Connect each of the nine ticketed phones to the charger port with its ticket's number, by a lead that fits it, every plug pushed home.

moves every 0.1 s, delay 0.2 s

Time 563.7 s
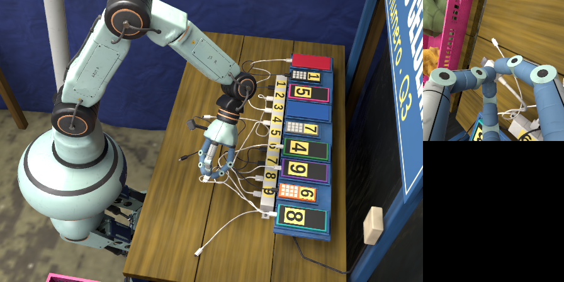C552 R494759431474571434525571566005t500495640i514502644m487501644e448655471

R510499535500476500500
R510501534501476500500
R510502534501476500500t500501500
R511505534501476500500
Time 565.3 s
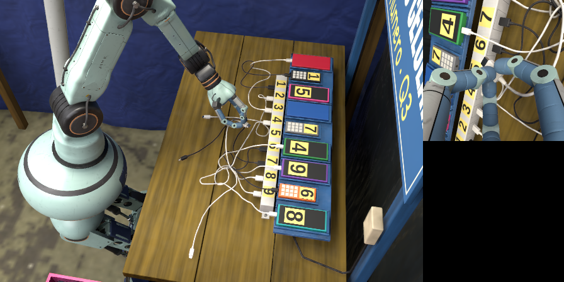C552 R523781492563571468435570529005t500495641i514502644m487502644e449659488

R518532510500484500500
R516530505500487500500
R515527501501491500500
R512521499501495500500
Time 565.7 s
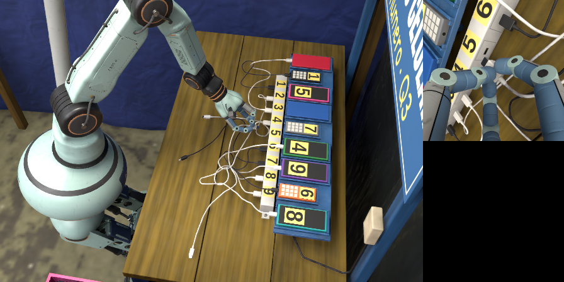C552 R530794496568571482430570514005t500495641i514502644m487502644e460668491

R509516499
R505508500
R502503499
hold
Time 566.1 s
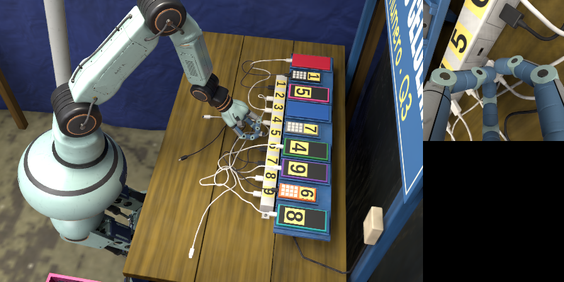C552 R533800496568572485429570512005t500495641i514502644m487502644e466673492

hold
R503500499501499500500
R506501498
R506501497502499500500
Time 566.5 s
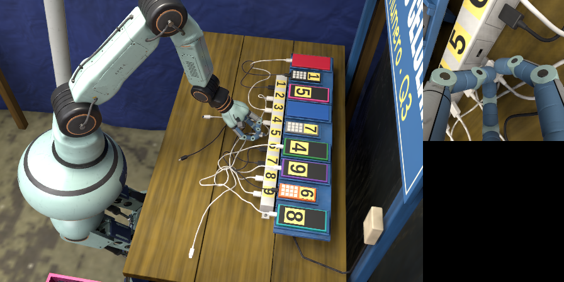C552 R534800496568572485429570512005t500495641i514502644m487502644e466673491

R505501498
R504501498
R504501499
R503500500
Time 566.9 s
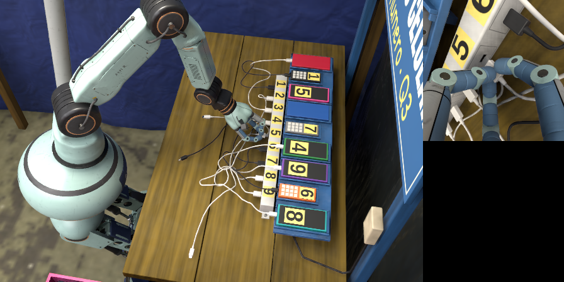C552 R536801495569572487429570513005t500495641i514502644m487502644e467674490

R503500499
R503500499
hold
hold
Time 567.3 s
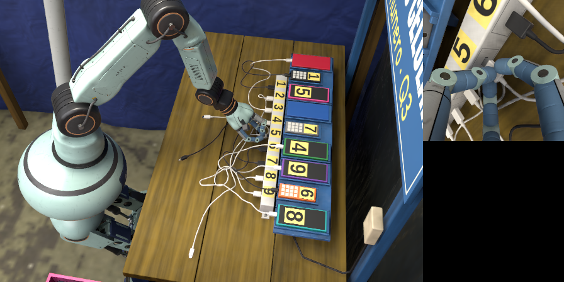C552 R537800495568572487429570513005t500495641i514502644m487502644e467674490

R503500500t500504498i479496489m521495489
R504500500i478495488m522494488
R505501500m522494487
R506501499t500503498i478494487
R507501499
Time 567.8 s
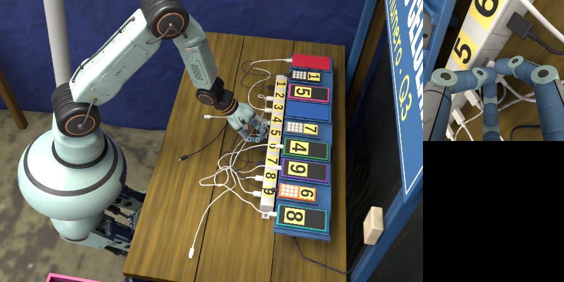C552 R538800495568572487429570512004t500496640i513503644m487502644e467674490

R508501499
R509501499
R510501499
hold
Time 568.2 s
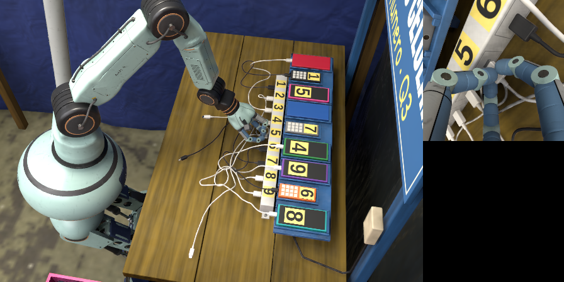C552 R539800495568572487429569512004t500497640i513503644m487503644e468675489

hold
R503501500i481493489m519493489
R500500500t500501500i491497496m510497496
R499500500t500499500i500501500m500501500
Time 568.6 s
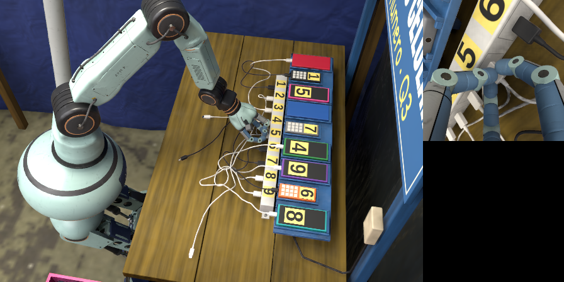C552 R539800494568572487429569513004t500497640i513503644m487503644e468675489

Ri500501500m500501500
R498498500t500498500i501501500m499501500
R497495501t500499500i499500500m501500500
R495490502500501500500t500496501i503502500m498502500
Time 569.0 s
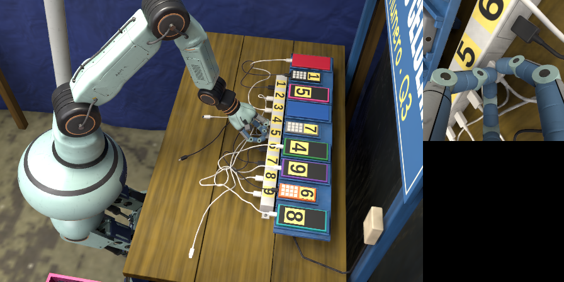C552 R539800494569572487429570513007t500496640i515503645m485503645e467674489

R493486503500504500500t500496500m497502499
R494486504500509500500t500491503i503504501m497504501
R495489505500513500500t500489504i502505501m497505501
R494490506500516500500t500489505i502505502m498505502
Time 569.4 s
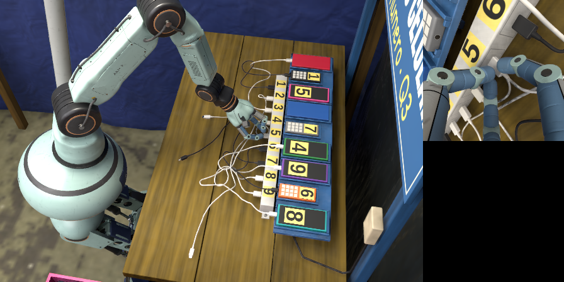C552 R536795495568572484430570516013t500492640i517505645m483505644e463670490

R493490506500519500500t500492503
R493490506499521500500t500495502i501502501m499502501
R492491506499522500500
R491491507500524500500t500498501i501501500m499501500
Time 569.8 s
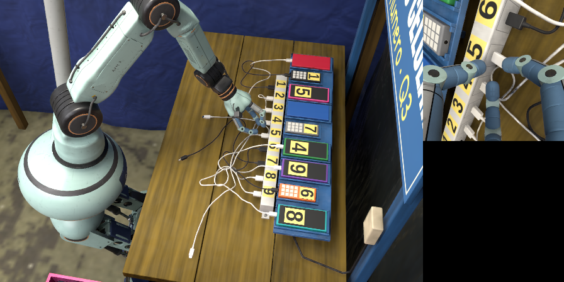C552 R533790498561571465438570536027t500479645i519510646m481510646e460670496

R491492508500526500500
R491493509499527500500
R491494509499527500500
R492494508500526500500
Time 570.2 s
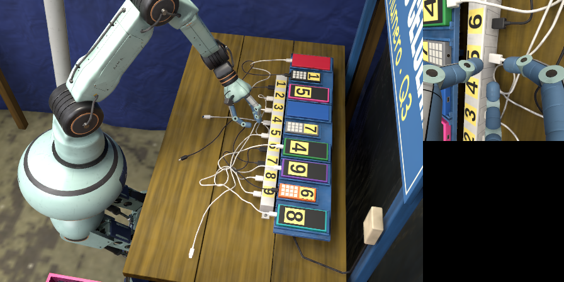C552 R529786501544571445456570556029t500477646i520511647m480511646e461673502

R491495508500527500500
R491497508500527500500
R492497508500526500500
R492497508500526500500
